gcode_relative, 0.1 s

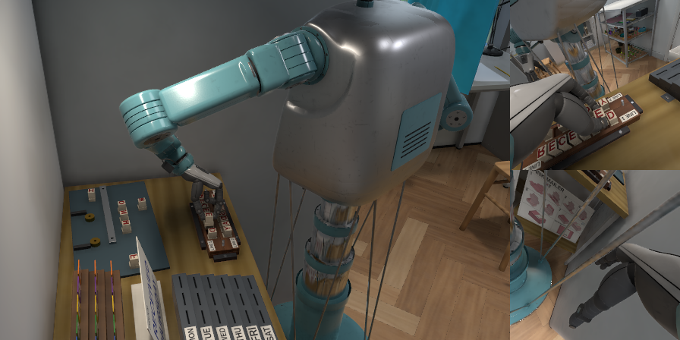R 161 -151 -5, -11 -10 -99, 76 63 -15, 96, tips 15 -12 123, 21 106 124, 4 106 125. L 195 306 80, -34 21 -92, 51 86 0, 7, tips 15 -31 124, 15 -60 125, 7 -45 63. Base. Camera -578 987 869, 57 -63 -53, -71 -70 7

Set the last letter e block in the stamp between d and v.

T2 G91 G1 X-0.2 Y-0.6 Z-0.2 A0.1 B0.2 C0.1 S0.0
